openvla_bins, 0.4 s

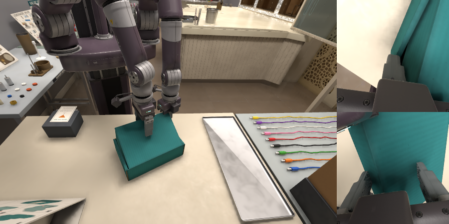R -97 52 615, -7 76 65, 51 59 -63, 81. L -3 39 724, -6 77 64, -76 38 -53, 0. Base. Camera 581, 6 -77 -64

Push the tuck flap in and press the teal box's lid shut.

132 136 127 128 128 128 218 128 128 128 128 128 128 1 128 128 128
